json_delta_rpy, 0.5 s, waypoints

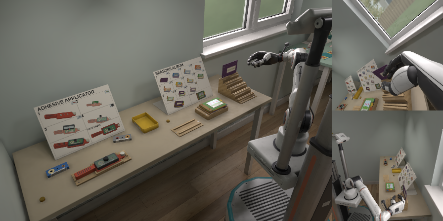R 673 -147 225, -23 95 -21, 97 24 2, 18, tips 21 46 177, 34 86 178, 9 86 178, -14 57 94, -30 56 85. Base. Camera -716 944 924, 80 -25 -54, -32 -95 -4

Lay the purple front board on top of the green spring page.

{"arm": {"position": {"x": 55.9, "y": 2.7, "z": -36.7}, "rotation": {"roll": 10.4, "pitch": 3.4, "yaw": -0.2}, "thumb": {"thumb_x": 0.1, "thumb_y": 0.1, "thumb_z": 0.0}, "index": {"index_x": 0.2, "index_y": 0.8, "index_z": -0.4}, "middle": {"middle_x": 0.0, "middle_y": -0.5, "middle_z": 0.2}, "ring": {"ring_x": -0.9, "ring_y": 0.1, "ring_z": 0.3}, "little": {"little_x": 0.3, "little_y": 0.1, "little_z": 0.1}}, "base": {"forward": 0.0, "left": 0.1, "turn_left": 0.0}}
